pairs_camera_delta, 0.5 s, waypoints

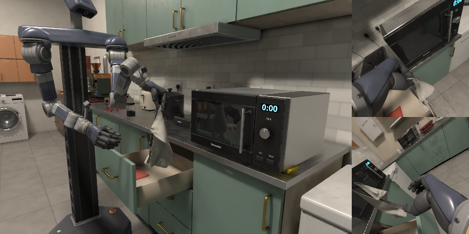R -260 89 995, 91 28 29, 23 25 -94, 44, tips 15 18 124, 21 76 126, 4 76 125, -13 77 122, -28 78 109. L -67 -36 1028, 15 99 0, -89 13 -44, 0, tips 13 -39 125, 19 -51 126, 4 -51 126, -13 -47 121, -27 -49 109. Camera 1271, 0 -98 -19

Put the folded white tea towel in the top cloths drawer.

R: position x=+3 y=+24 z=-3 rotation rx=-1.0 ry=-3.5 rz=+6.2 thumb thumb_x=+0 thumb_y=+0 thumb_z=+0 index index_x=+0 index_y=+0 index_z=+0 middle middle_x=+0 middle_y=+0 middle_z=+0 ring ring_x=+0 ring_y=+0 ring_z=+0 little little_x=+0 little_y=+0 little_z=+0 | L: position x=+0 y=+0 z=+0 grip=+1 thumb thumb_x=+4 thumb_y=-25 thumb_z=-10 index index_x=+0 index_y=+14 index_z=-5 middle middle_x=+0 middle_y=+7 middle_z=-4 ring ring_x=+0 ring_y=+0 ring_z=+1 little little_x=+0 little_y=+0 little_z=+0
